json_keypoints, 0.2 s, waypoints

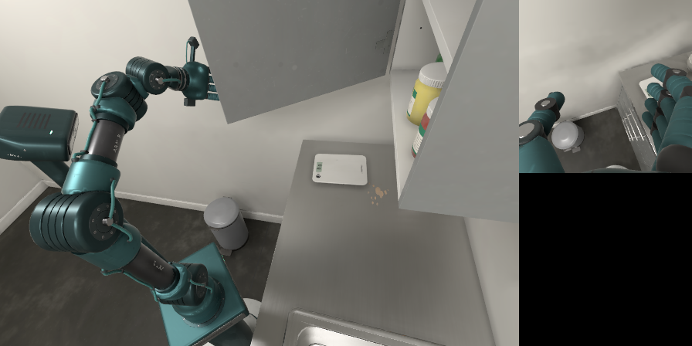R 406 305 493, 74 38 -55, 46 -89 0, 100, tips 0 -60 144, 35 58 147, 12 57 147, -12 58 147, -35 58 147. Camera 212 -442 875, 22 65 -73, 86 -48 -17
{"arm": {"points": [317.0, 258.9, 558.4, 379.0, 358.0, 492.6, 433.8, 251.5, 492.8], "thumb": [0.0, -60.3, 144.3], "index": [34.5, 58.0, 147.1], "middle": [11.5, 57.4, 146.8], "ring": [-11.5, 58.1, 146.9], "little": [-34.5, 57.7, 146.8]}}

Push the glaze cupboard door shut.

{"arm": {"points": [332.5, 270.9, 567.4, 398.5, 367.5, 501.6, 449.0, 258.0, 501.8], "thumb": [0.0, -61.2, 144.2], "index": [34.5, 58.1, 147.0], "middle": [11.5, 57.7, 146.8], "ring": [-11.5, 58.4, 146.9], "little": [-34.5, 58.1, 146.7]}}
